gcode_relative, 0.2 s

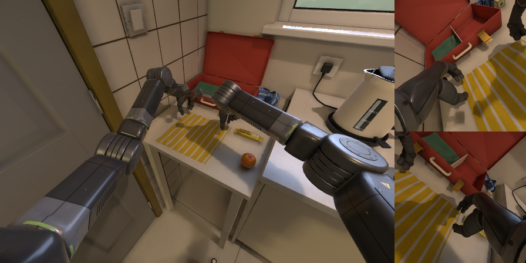R 657 34 890, 1 3 -100, 97 -22 0, 37, tips 15 21 124, 23 73 125, 6 73 125, -10 40 66, -21 39 60. L 721 224 890, -2 -4 -100, -93 37 0, 37, tips 15 -21 125, 24 -73 125, 6 -74 126, -10 -40 66, -21 -39 60. Base. Head 13 38. Camera 122 21 1336, 71 18 -68, 23 -97 -2

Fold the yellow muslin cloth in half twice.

T1 G91 G1 X2.5 Y-1.8 Z-7.3 A-0.5 B-0.1 C-0.3 S37.4
T2 G91 G1 X3.8 Y-0.4 Z-7.3 A0.4 B-0.2 C0.0 S37.8
